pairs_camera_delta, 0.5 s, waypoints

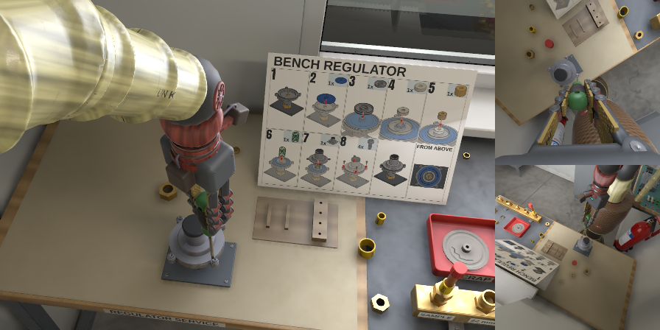R -62 74 809, 3 57 82, 79 49 -37, 30. Camera 950, 1 -61 -79

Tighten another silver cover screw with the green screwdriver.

position x=+3 y=+4 z=+9 rotation rx=+0.1 ry=+0.0 rz=-0.1 grip=-9
